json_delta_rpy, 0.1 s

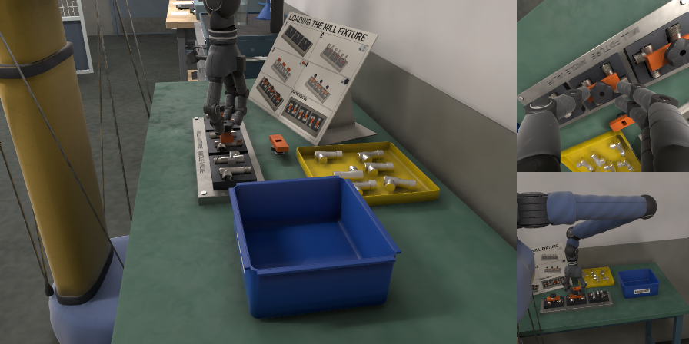R 429 -326 92, 0 0 -100, 41 91 0, 43, tips 0 -34 176, 15 32 178, -15 33 178. Base. Camera 485 -1256 456, 2 88 -47, 100 -2 0

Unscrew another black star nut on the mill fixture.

{"arm": {"rotation": {"roll": 0.0, "pitch": 0.3, "yaw": -10.3}}}
